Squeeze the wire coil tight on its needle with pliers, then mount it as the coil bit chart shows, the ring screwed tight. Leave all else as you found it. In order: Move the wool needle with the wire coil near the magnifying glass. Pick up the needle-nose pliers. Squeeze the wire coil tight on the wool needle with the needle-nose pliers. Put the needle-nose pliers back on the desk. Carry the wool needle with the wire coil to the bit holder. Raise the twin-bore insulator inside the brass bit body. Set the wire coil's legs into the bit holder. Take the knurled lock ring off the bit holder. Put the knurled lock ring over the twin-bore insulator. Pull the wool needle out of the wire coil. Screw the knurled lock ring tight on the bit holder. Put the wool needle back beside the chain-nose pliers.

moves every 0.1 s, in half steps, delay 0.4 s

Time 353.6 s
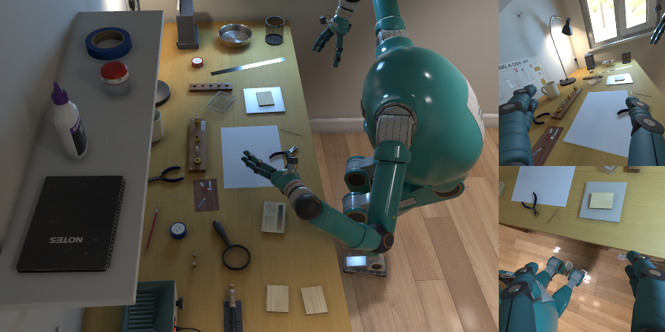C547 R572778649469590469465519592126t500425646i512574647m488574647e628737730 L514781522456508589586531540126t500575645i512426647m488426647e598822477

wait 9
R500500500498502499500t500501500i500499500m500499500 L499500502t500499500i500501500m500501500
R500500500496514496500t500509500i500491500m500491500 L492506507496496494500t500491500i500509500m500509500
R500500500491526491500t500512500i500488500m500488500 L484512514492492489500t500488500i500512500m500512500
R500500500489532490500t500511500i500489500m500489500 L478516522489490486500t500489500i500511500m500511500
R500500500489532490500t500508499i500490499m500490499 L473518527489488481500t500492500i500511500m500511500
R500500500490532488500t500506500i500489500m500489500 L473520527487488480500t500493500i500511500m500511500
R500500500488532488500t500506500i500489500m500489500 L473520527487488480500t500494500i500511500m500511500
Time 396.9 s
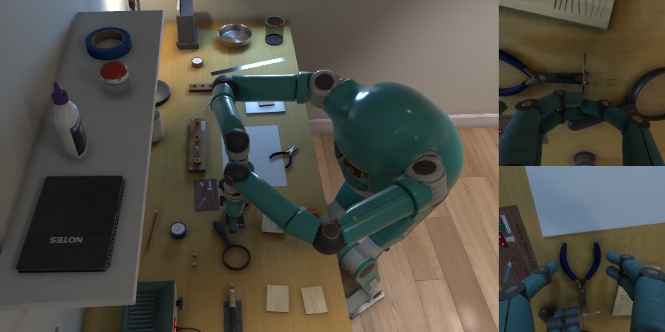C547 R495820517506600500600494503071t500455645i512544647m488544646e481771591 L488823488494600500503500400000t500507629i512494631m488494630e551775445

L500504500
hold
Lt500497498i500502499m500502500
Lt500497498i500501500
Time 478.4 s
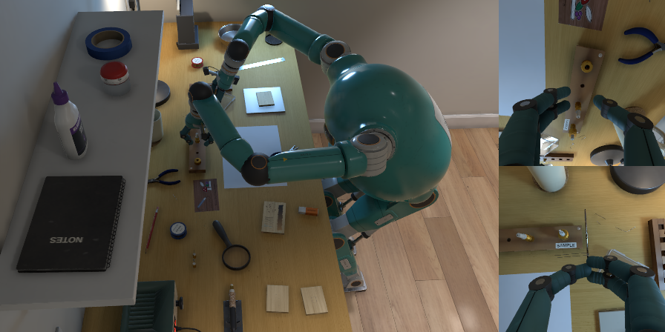C547 R470803610463593498493499600000t500504634i512514635m488514635e517759681 L459804560490599513404494473033t500526645i512476647m488475646e506764494

L493518492502426492500
L491520496504428491500
L490522497505426489500
L491522500505426489500
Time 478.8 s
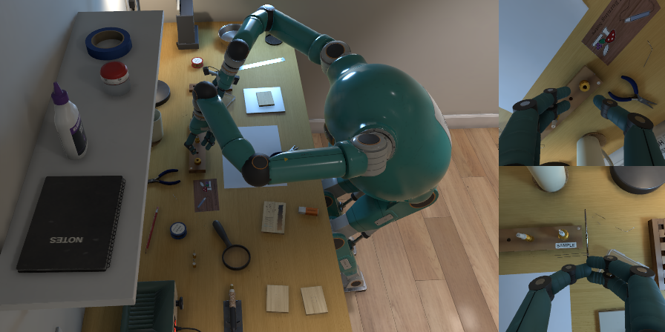C547 R470803610463593498493499600000t500504634i512514635m488514635e517759681 L460805553489599500432493427033t500526645i512476647m488475646e506763493

L491520500506432492500
L493512501504458496500
L497504501501484498500
L500500500
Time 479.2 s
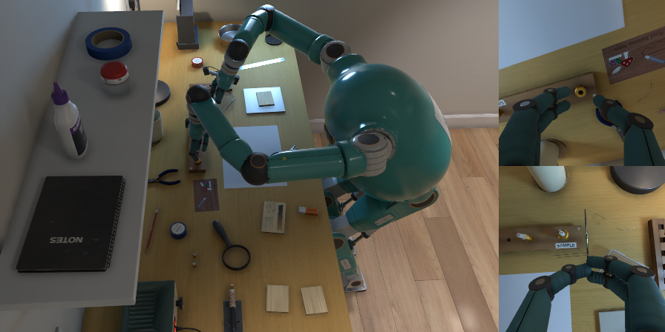C547 R470803610463593498493499600000t500504634i512514635m488514635e517759681 L459809552496600498480497402033t500526645i512476647m488475646e506765496

hold
hold
L499512497
L499524497501500503500
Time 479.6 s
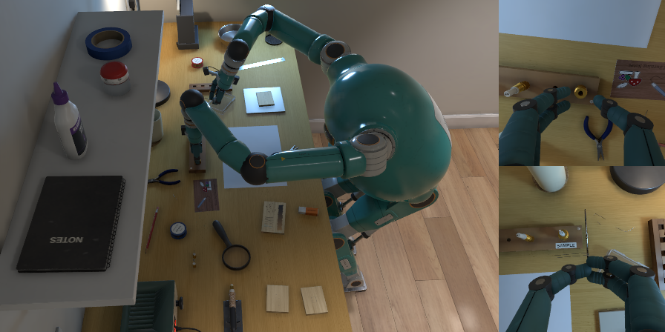C547 R470803610463593498493499600000t500504634i512514635m488514635e517759681 L457812552501600500513500401033t500526645i512476647m488475646e505767498

L499526497
L501522498
L500518500
L500514500
L500508500
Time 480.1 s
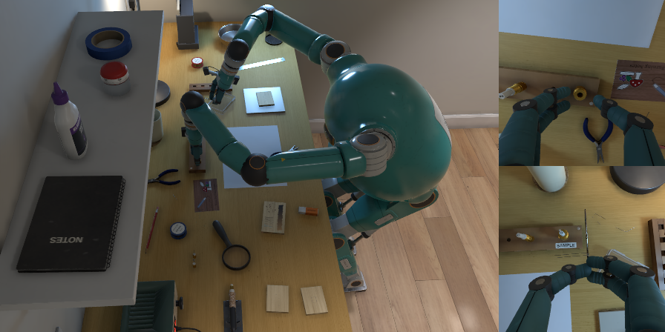C547 R470803610463593498493499600000t500504634i512514635m488514635e517759681 L457814552500600500512500401033t500526645i512476647m488475646e506769497

hold
hold
Lt500495500i500505500m500505500
hold
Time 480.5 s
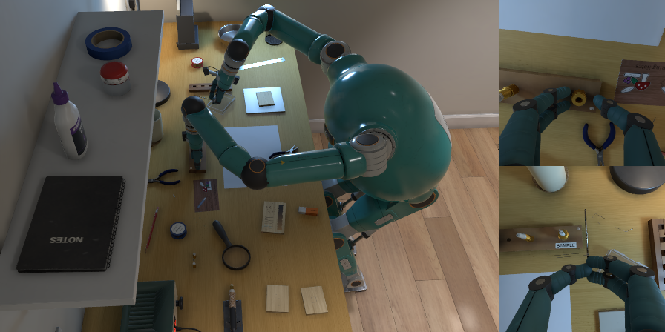C547 R470803610463593498493499600000t500504634i512514635m488514635e517759681 L457818552500600500512500401033t500526645i512476647m488475646e506771496

Lt500499500
Lt500501499i500505500m500505500
Li500505500
Li500505500m500505500
Li500505500m500505500
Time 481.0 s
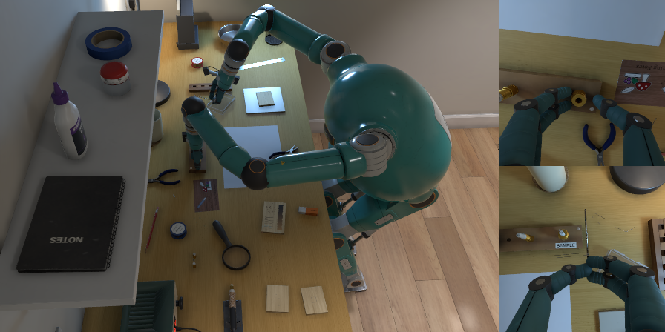C547 R470803610463593498493499600000t500504634i512514635m488514635e517759681 L457818552500600500513500401029t500525646i512478647m488478646e506771496

Li500505500m500505500
Lt500501500i500505500m500505500
Li500505500m500499500
Lt500499500i500501499m500501499
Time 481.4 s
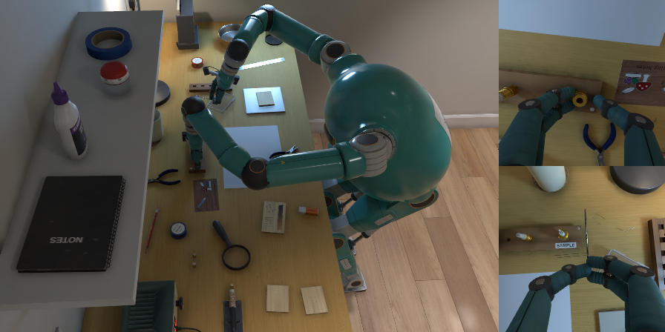C547 R470803610463593498493499600000t500504634i512514635m488514635e517759681 L457818552500600500512501401026t500526645i512482647m488483646e506771496

Lt500495499i500503498m500504498
Lt500492498i500505497m500507497
Lt500492498i500506498m500507498
Lm500507498
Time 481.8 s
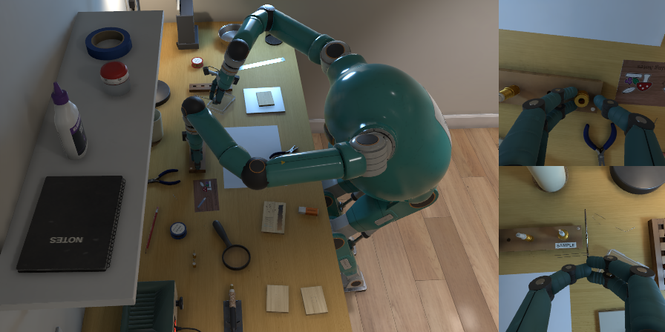C547 R470803610463593498493499600000t500504634i512514635m488514635e517759681 L457818552499600501512501401024t500526645i512486647m488486647e506771496

Lt500497499i500506498m500507498
Lm500507498
Lt500497500i500506499
hold
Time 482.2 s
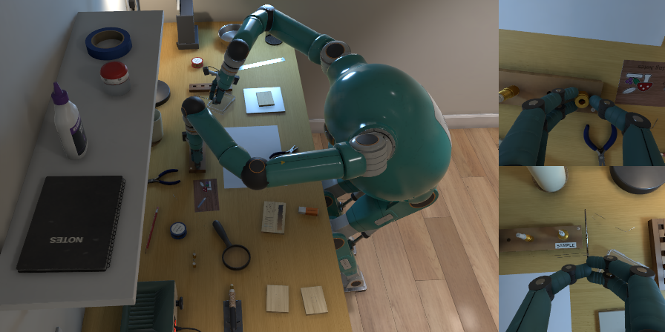C547 R470803611463593498493499600000t500504634i512514635m488514635e517759681 L457819552500600501512501401015t500519643i512487645m488488646e506771496

L501500498
L500500500t500497499m500507498
L499494502
L500486500
L504474500499502502500i500504498m500506498
L510460498499506502500m500505498
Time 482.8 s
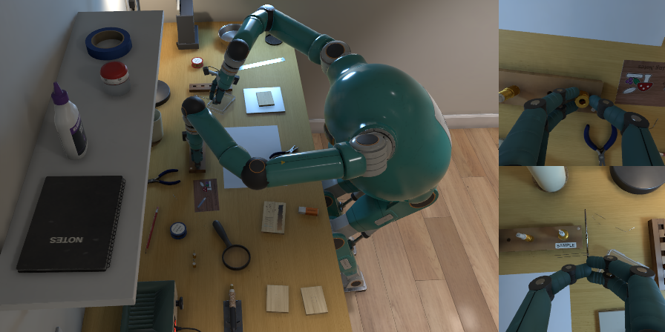C547 R470803610463593498493499600000t500504634i512514635m488514635e517759681 L457818552499600501512501401013t500519644i512488646m488488646e506771496

R494500490500502496500 L527456500499512506500t500494498i500505498m500506498
R484500474501504489500 L551462501501524512500
R468500451500506482500 L566472497501532516500
R453500432499508475500 L572478495501534516500
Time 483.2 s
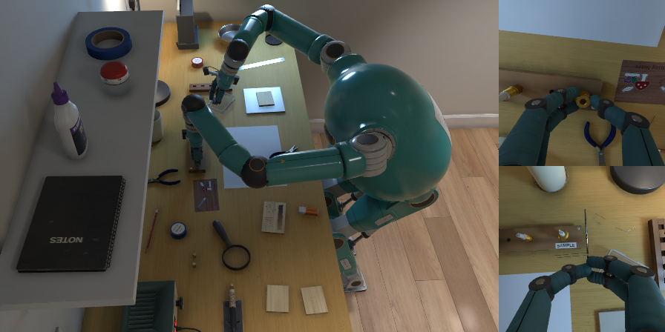C547 R470803610463593498493499600000t500504634i512514635m488514635e517759681 L457816553499600500512500401013t500520644i512489646m488489646e506769497

R444502419498510468500 L572484498501534516500
R440504413499512466500 L572492500501534516500
R446504411501510467500e455480371 L569498501501532516500
R456506413501508471500e466476370 L563500500500530513500
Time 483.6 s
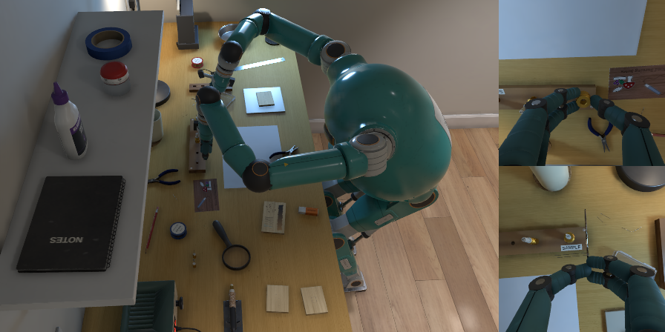C547 R466803605470595499495500600000t500504634i512514635m488514635e512760674 L467808552491600501496501400013t500520644i512490646m488490646e507767489

R467506413502506474500 L558502500500528513500
R488518407504502478500 L554502500501524512500
R504526406507500481500 L541500498500518509500
R509538424508498484500 L522500500500510504500
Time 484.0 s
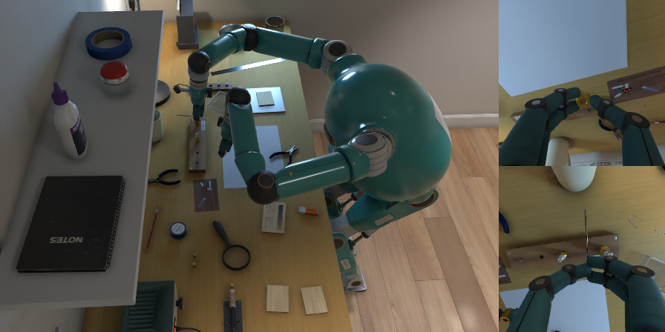C547 R455804587495600500503500600000t500504634i512514635m488514635e499760648 L482805552479598505471499404013t500520644i512490646m488490646e511767479

R507546450507498486500 L506500501500504500500
R502548479505498489500
R500542496504500493500
R498534504503500495500
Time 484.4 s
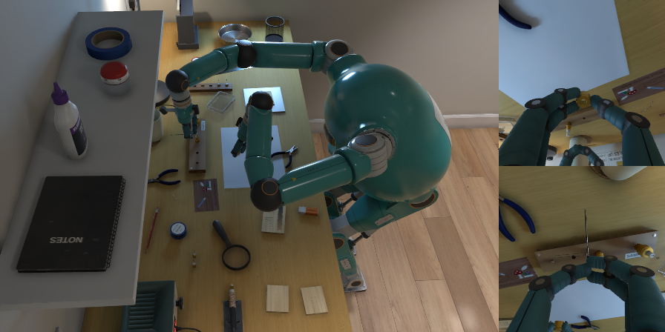C547 R452807568512599504505496600000t500504634i512514635m488514635e496759619 L493805552471595510455496411013t500520644i512490646m488490646e513768474

R498524504502500496500
Lt500493498i500504499
R500502500
R500500500
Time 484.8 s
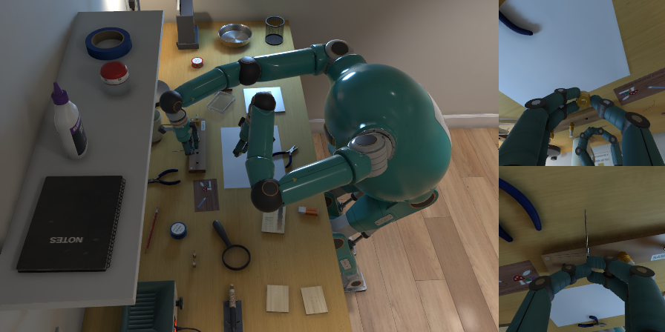C547 R453816561521597508503491600000t500504634i512514635m488514635e499763603 L493805552471595511454496412013t500520644i512490646m488490646e513768474

hold
R500502500
R498506499
R498508499
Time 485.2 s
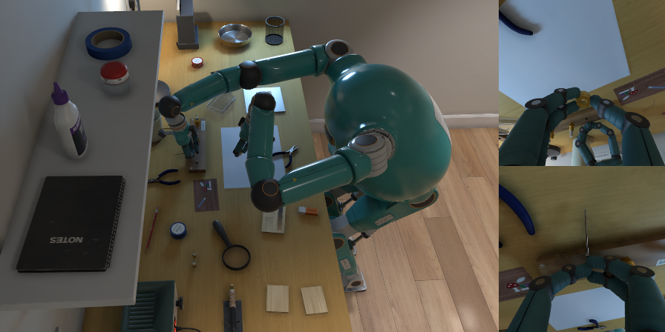C547 R453819562523597509503490599000t500504634i512514635m488514635e500764601 L493805552472595511454496412013t500520644i512489646m488490646e513768474

R498508499
R500506500
R500506500
R500500500
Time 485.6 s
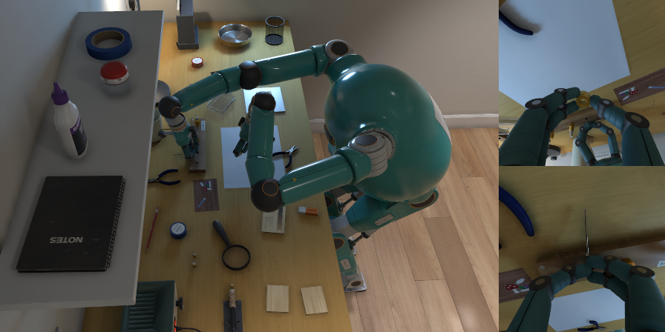C547 R453820562523597509503490599000t500504634i512514635m488514635e500764601 L493805553472595511454496412013t500519644i512489646m488490646e513768474

hold
hold
hold
hold
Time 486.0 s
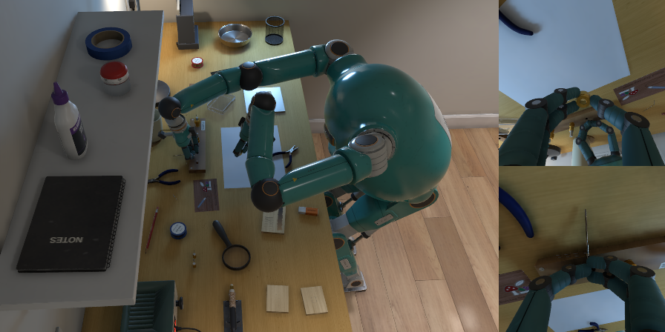C547 R453821562522597509503490599000t500504634i512514635m488514635e500765600 L493805553471595511454496412013t500519644i512489646m488490646e513768474

hold
R502502501
hold
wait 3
R507502499
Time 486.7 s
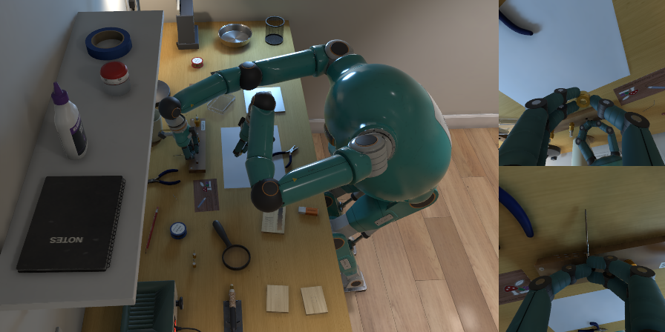C547 R453821562522597509503490599000t500504634i512514635m488514635e500765601 L493805552472595511454496412013t500519644i512489646m488490646e513768474

R512502499
R516500499501500498500
R523498498
R528496498
R525496499
R525496499
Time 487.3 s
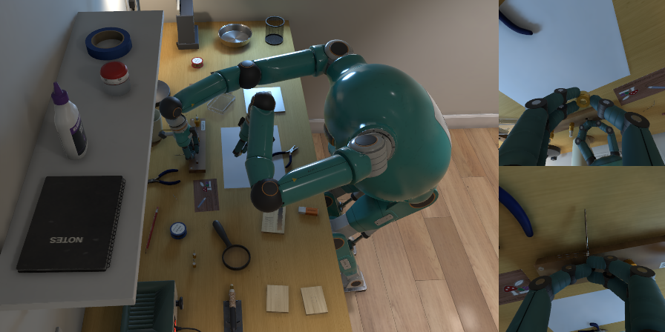C547 R453821562522597509503490599000t500504634i512514635m488514635e499765603 L493805552472595511454496412013t500519644i512489646m488490646e513768474

R525496499
R524496496
R524496496
R525498499500500500500
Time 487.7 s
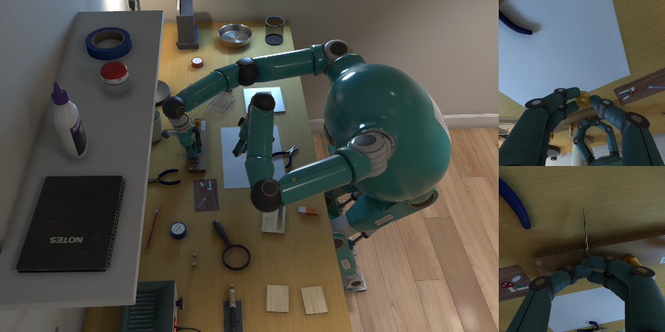C547 R456820562522597509503490599000t500504634i512514635m488514635e498765607 L493805553472595511454496412013t500519644i512489646m488490646e513768474

R525498499
R526498497501500503500
R524500496501500503500
R524500496501500503500
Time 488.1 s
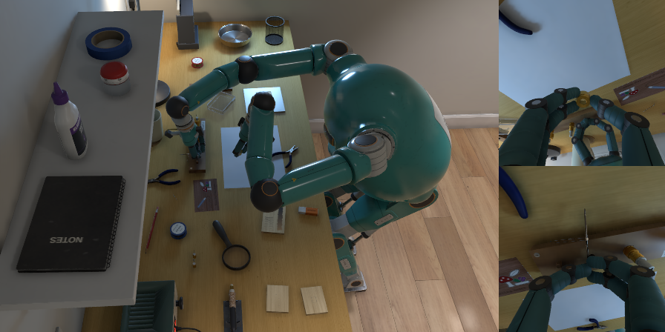C547 R459820561522597509503490599000t500504634i512514635m488514635e497766611 L493805553472595511454496412013t500519644i512489646m488490646e513768474

R520498496
R519500498500500500500
R516500499
hold
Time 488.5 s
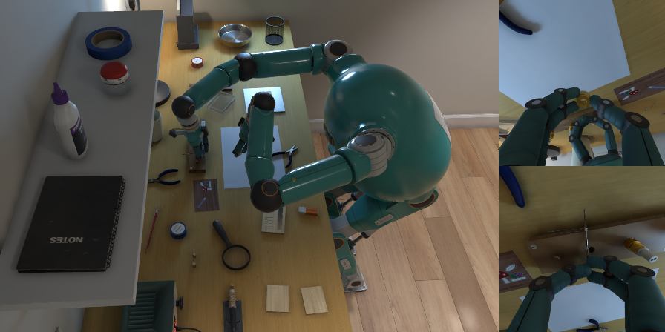C547 R462820561519598510503490599000t500504634i512514634m488514635e497766615 L493805553472595511454496412013t500519644i512489646m488490646e513768474

hold
R510500498
hold
hold
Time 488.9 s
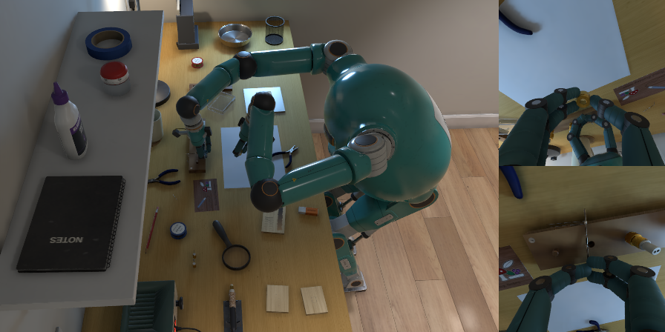C547 R464820561517598510503490599000t500504634i512514634m488514635e496766617 L493805553472595511454496412013t500519644i512489646m488490646e513768474

R503500499500502500500
R502500501
R502500501
hold
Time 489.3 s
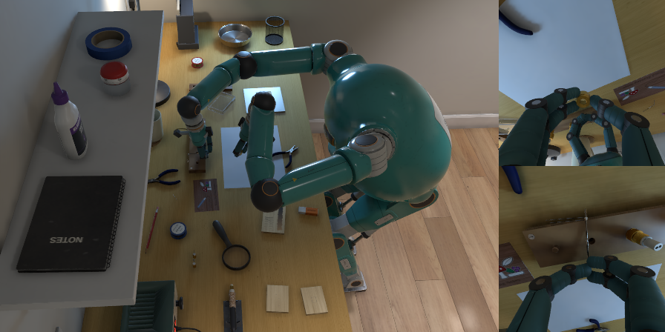C547 R465820561518598510503490599000t500504634i512515634m488514635e496766617 L493805553472595511454496412013t500519644i512489646m488490646e513768474

hold
R502502501496500509500
R502504501492500521500
R499502502491502527500
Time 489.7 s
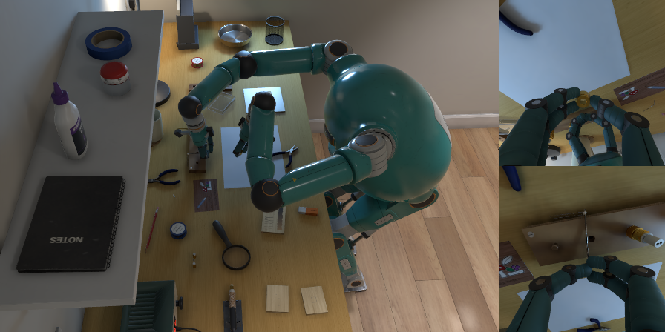C547 R466820561518598510503490599000t500504634i512514635m488514635e496766618 L493805553472595511454496412013t500519644i512489646m488490646e513768474

R499498502489502530500
R499496502492500530500
R499492502495500524500
R498482499498500517500
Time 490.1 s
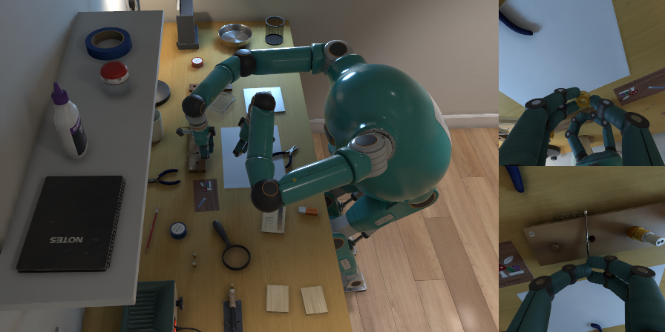C547 R466820561510599507504493600000t500504634i512515635m488514635e496767622 L493805552472595511454496412013t500519644i512489646m488490646e513768474

R496470498499500511500
R500462500
R502458501499502502500
R502462496499510502500
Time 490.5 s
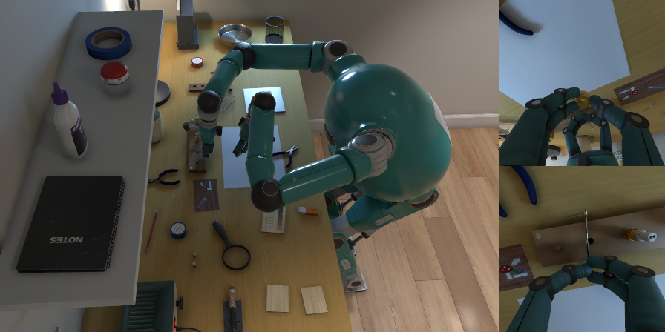C547 R465819561490599501505500600000t500504634i512515635m488514635e496766631 L493805553472595511454496412013t500519644i512489646m488490646e513768474

R500468491498518499500
R500472487498526499500
R499476488497532501500
R500480491495534502500
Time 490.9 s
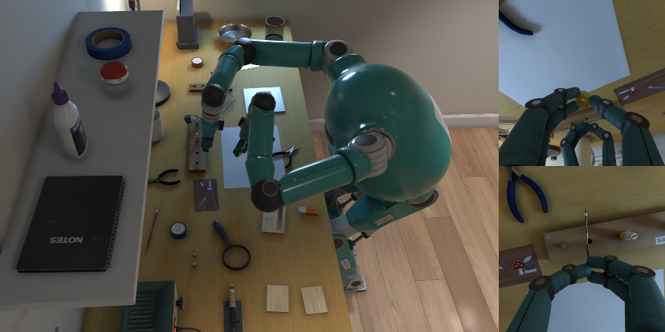C547 R465812561485599500506501600000t500504634i512515635m488514635e496762632 L493805552472595511454496412013t500519644i512489646m488490646e513768474

R499482493495534502500
R500486496497534501500
R499488497497534501500
R498490499496534503500
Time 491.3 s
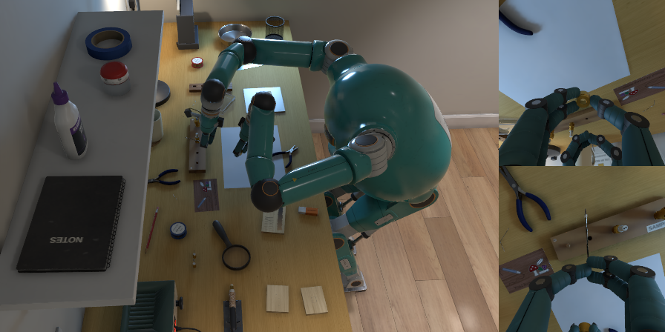C547 R465806559485599502524502597000t500504634i512515635m488514635e496759629 L493805552472595511454496412013t500519644i512489646m488490646e513768474

R499492502496534503500
R498494504496534503500
R496496503496534503500
R496496504495534502500
